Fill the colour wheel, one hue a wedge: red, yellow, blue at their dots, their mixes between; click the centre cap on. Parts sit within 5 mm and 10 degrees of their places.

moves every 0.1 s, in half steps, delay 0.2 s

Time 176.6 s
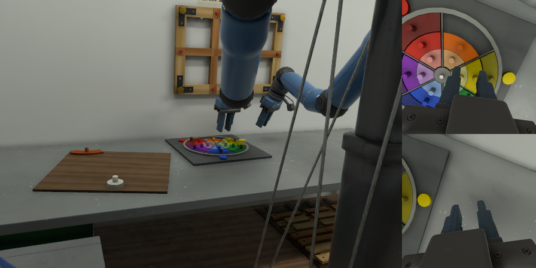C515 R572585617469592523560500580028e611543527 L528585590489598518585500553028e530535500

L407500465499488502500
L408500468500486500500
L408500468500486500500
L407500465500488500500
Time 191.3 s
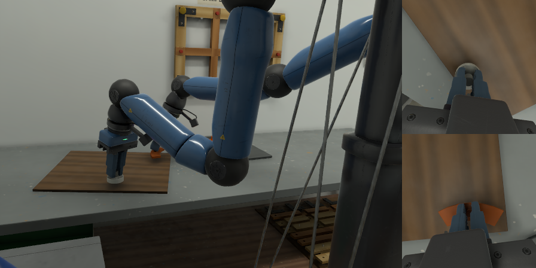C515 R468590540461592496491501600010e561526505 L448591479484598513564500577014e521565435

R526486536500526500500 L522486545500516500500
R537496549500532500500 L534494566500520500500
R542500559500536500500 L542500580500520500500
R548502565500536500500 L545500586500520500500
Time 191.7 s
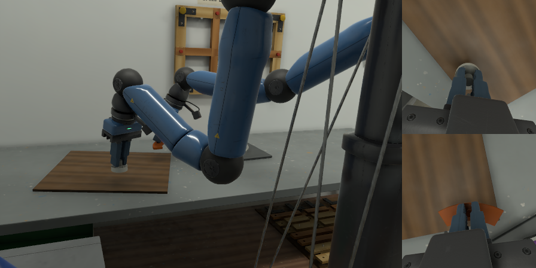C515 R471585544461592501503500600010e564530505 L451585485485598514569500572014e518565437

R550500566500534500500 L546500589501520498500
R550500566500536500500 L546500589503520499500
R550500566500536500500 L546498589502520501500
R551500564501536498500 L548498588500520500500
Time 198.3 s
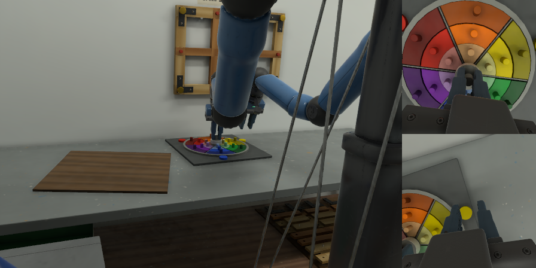C515 R554585606489592538596500528028e600548516 L523592580498598521600500510014e525546489

L500506500
L500504500
hold
hold
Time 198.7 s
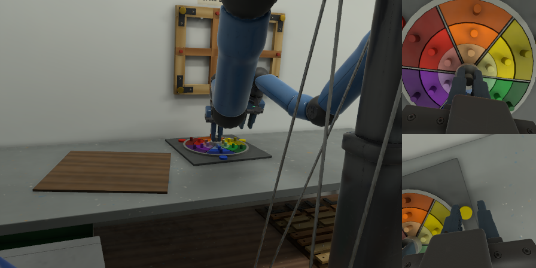C515 R554585605489592538596500528028e600548516 L523592580498598521600500509014e525546489

L500512500
L500520500
L500528500
L500536500
L500540500
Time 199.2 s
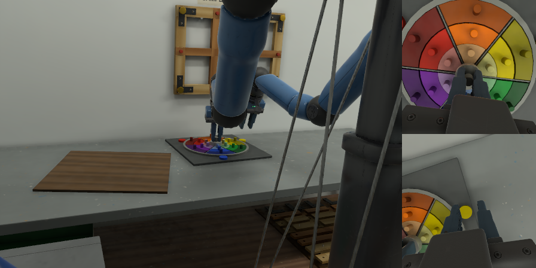C515 R554584605489592538596500528028e600548516 L523593580498598521600500509014e525546489

L500542500
hold
L500540500
L500534500
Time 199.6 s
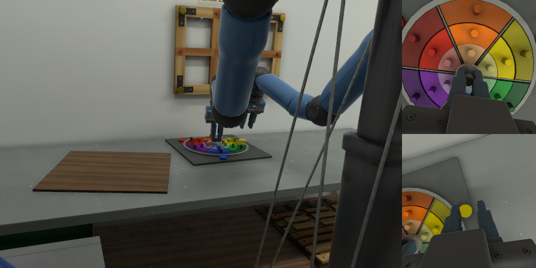C515 R554584604489592538596500528028e600548516 L523593580498598522600500509014e525546489

L500524500
L500516500
L500510500
L500508500
hold
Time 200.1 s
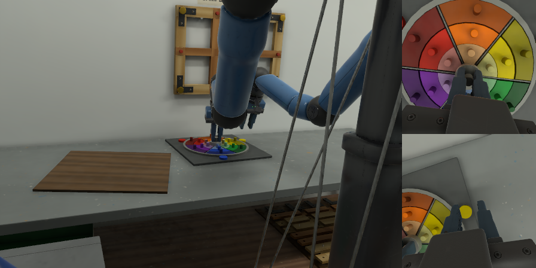C515 R554585605489592538596500528028e600548516 L523593580498598522600500509014e525546489

hold
L502500501
L502496501
L502494501
hold
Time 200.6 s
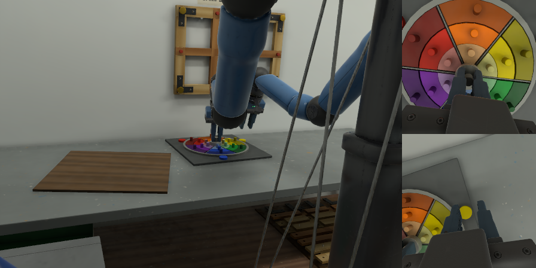C515 R554585605489592538596500528028e600548516 L523593580498598521600500509014e525546489

hold
L500496500500500500512
L500498500
hold
R501500498
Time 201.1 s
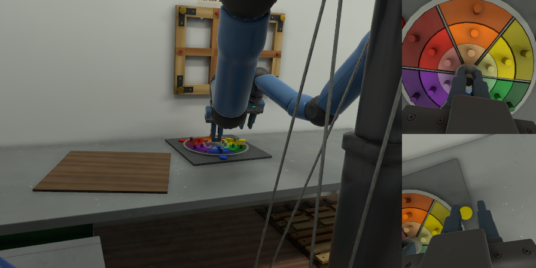C515 R554585606489592538596500528028e600548516 L523593580498598521600500509014e525546489

R509494496 L501494498
R518486492 L501484498
R532474484 L501474498
R547462479500500500518 L499470497500500500520
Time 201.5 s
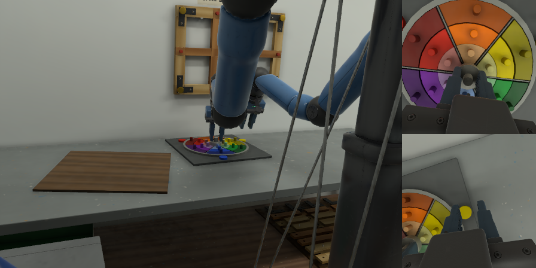C515 R555584605489592538596500528028e600548516 L523592580498598521600500509026e525546489

R557456473 L494470487
R560452472 L488472472
R559454474 L478476450
R551460476 L471476435
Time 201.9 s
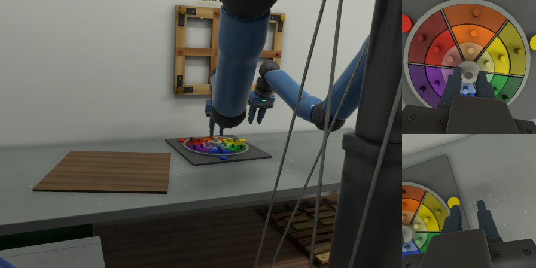C515 R566576600489592538596500528028e606553512 L522585579498598521600500509026e525547488

R538472483 L466476427
R525480489 L467478430
R513490494 L474484446
L483490465
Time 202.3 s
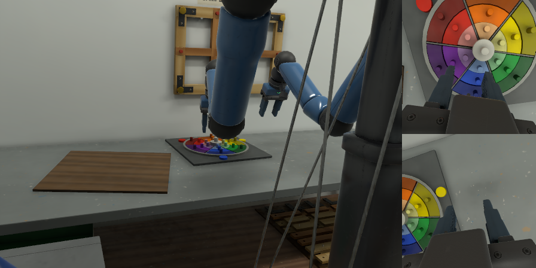C515 R576568596489592538596501528046e610554510 L516580564498598521600500509046e522554477

L491494483
L499498495
hold
hold
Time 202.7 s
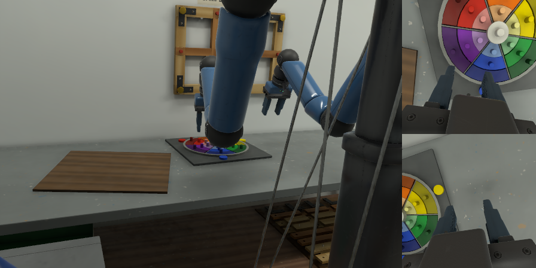C515 R577567595489592538596500528046e610554510 L513578558498598521600500509046e522555474

hold
hold
hold
hold
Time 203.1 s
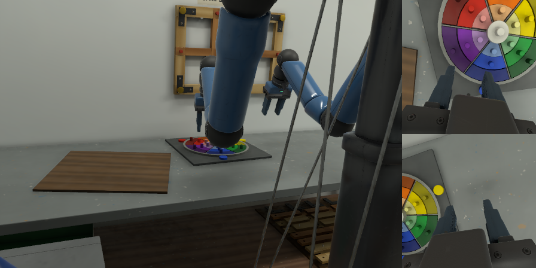C515 R577567595489592538596500528046e610554510 L513578558498598521600500509046e522555474

hold
hold
hold
hold
